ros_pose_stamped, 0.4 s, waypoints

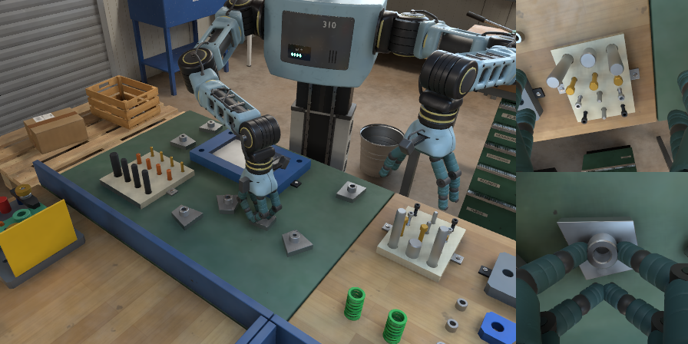R 531 -8 910, 1 -1 -100, 45 89 0, 17, tips 19 -16 130, 19 17 131, -19 7 128, -19 -4 127. L 525 319 1086, 0 0 -100, -50 -86 0, 112, tips 19 66 131, 19 -66 131, -19 -66 131, -19 66 131. Base. Camera 1252 258 1570, -77 -28 -57, -35 94 1
right_pose: {position: {x: 0.5315, y: -0.0084, z: 0.9103}, orientation: {x: 0.229, y: 0.973, z: -0.002, w: 0.004}}
right_gripper: {position: 0.0172}
right_thumb: {thumb_x: 0.0186, thumb_y: -0.0162, thumb_z: 0.1305}
right_index: {index_x: 0.0186, index_y: 0.0172, index_z: 0.1309}
right_middle: {middle_x: -0.0186, middle_y: 0.0069, middle_z: 0.1275}
right_ring: {ring_x: -0.0186, ring_y: -0.0042, ring_z: 0.1274}
left_pose: {position: {x: 0.5248, y: 0.3190, z: 1.0863}, orientation: {x: 0.965, y: -0.260, z: 0.000, w: 0.001}}
left_gripper: {position: 0.1117}
left_thumb: {thumb_x: 0.0185, thumb_y: 0.0661, thumb_z: 0.1310}
left_index: {index_x: 0.0186, index_y: -0.0661, index_z: 0.1310}
left_middle: {middle_x: -0.0186, middle_y: -0.0661, middle_z: 0.1310}
left_ring: {ring_x: -0.0186, ring_y: 0.0661, ring_z: 0.1310}
base: {forward: 0.0000, left: 0.0000, turn_left: 0.000}

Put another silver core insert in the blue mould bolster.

right_pose: {position: {x: 0.5160, y: -0.0095, z: 0.9502}, orientation: {x: 0.178, y: 0.984, z: -0.002, w: -0.001}}
right_gripper: {position: 0.0026}
right_thumb: {thumb_x: 0.0186, thumb_y: -0.0020, thumb_z: 0.1242}
right_index: {index_x: 0.0186, index_y: -0.0068, index_z: 0.1204}
right_middle: {middle_x: -0.0186, middle_y: -0.0058, middle_z: 0.1215}
right_ring: {ring_x: -0.0186, ring_y: 0.0081, ring_z: 0.1212}
left_pose: {position: {x: 0.5249, y: 0.3192, z: 1.0861}, orientation: {x: 0.966, y: -0.260, z: 0.000, w: 0.000}}
base: {forward: -0.0001, left: 0.0002, turn_left: 0.000}
